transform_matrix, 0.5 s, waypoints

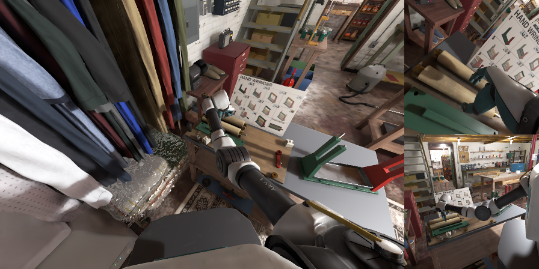R 672 -224 87, -6 4 -100, 76 -64 -7, 56, tips 15 11 124, 24 82 126, 6 82 125, -10 40 66, -22 39 60. Base. Head -8 48. Camera 89 -14 667, 63 -9 -77, -14 -99 0
matrix: 0.645 0.762 -0.057 0.672 0.764 -0.644 0.043 -0.224 -0.004 -0.072 -0.997 0.087; gripper: 0.056; thumb: 0.015 0.011 0.124; index: 0.024 0.082 0.126; middle: 0.006 0.082 0.125; ring: -0.010 0.040 0.066; little: -0.022 0.039 0.060
base: 0.000 0.000 0.000
head: -0.143 0.842

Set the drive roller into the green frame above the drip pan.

matrix: 0.645 0.763 -0.052 0.669 0.764 -0.643 0.053 -0.220 0.007 -0.074 -0.997 0.044; middle: 0.006 0.083 0.125; little: -0.021 0.039 0.060
